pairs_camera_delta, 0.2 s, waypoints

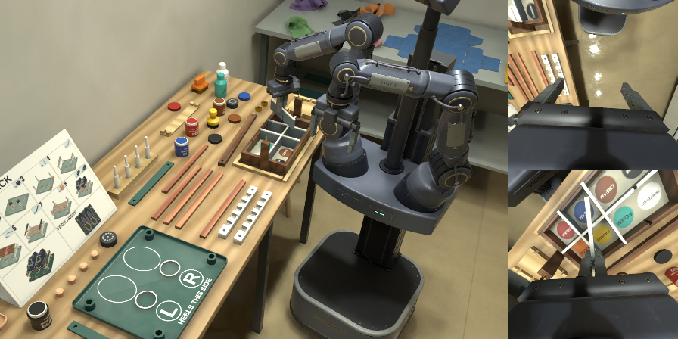R 100 -225 1953, -4 77 64, -86 29 -41, 5. L 218 -83 1479, -5 78 63, 81 40 -43, 110. Base. Camera 1175, 5 -78 -63

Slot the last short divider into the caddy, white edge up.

R: position x=-20 y=+36 z=-50 rotation rx=+0.5 ry=-12.2 rz=-9.5 grip=-5 | L: position x=+0 y=+0 z=+0 rotation rx=+0.0 ry=-0.1 rz=+0.1 | base forward=+0 left=+0 turn_left=+0.0
